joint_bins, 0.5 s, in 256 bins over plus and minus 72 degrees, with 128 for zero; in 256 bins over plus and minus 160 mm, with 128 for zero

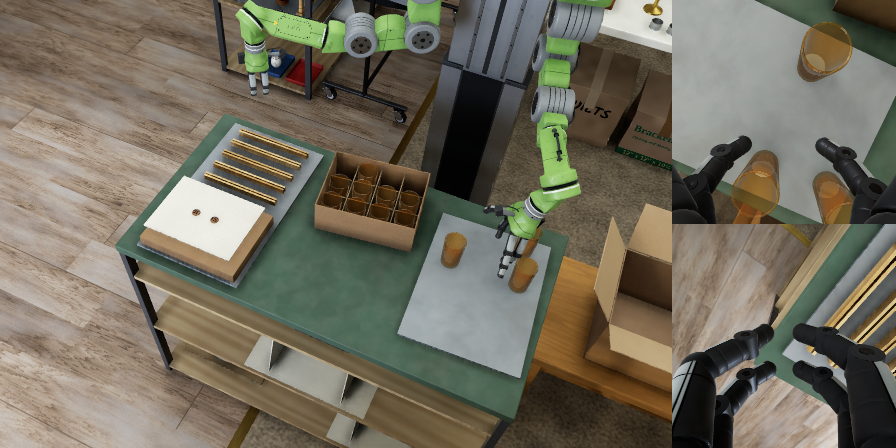R joints 66 -5 74 37 131 133 29, 268 -616 147, 0 0 -100, 81 59 0, 15, tips 19 -15 146, 18 15 147, -18 15 146, -18 -15 147. L joints 15 -20 85 37 62 -121 57, 526 219 154, 16 -33 -93, -90 -44 0, 126, tips 18 98 131, 18 -104 128, -18 -37 147, -18 38 147. Torso joints 775. Base. Camera 1588 208 1482, -56 -23 -79, -42 91 3

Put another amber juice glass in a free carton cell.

128 128 128 128 128 128 128 29 128 128 128 128 128 128 128 128 128 128 128 128 143 143 119 118 131 121 110 255 128 128 128 128 128 128 128 128 128 128 128 128 128 128 128 128
